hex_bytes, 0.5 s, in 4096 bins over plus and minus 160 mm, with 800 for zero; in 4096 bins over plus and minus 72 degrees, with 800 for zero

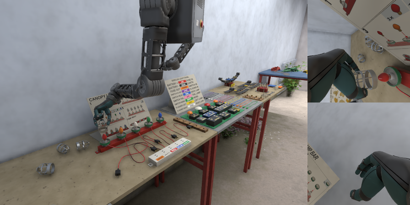R -50 261 1373, -56 82 12, -80 -58 17, 42, tips 15 18 124, 24 75 126, 6 75 125, -10 40 66. L -295 430 914, 15 71 -69, 98 -1 21, 29, tips 15 -16 125, 15 -76 126, 6 -45 63, -10 -43 56. Base. Camera 588, -1 32 95, 100 2 0

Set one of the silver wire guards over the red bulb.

800800800800800800910800800800800800800800800800800800800917808919800800800DB08137FB7F38008008008008008008007F4801800800800
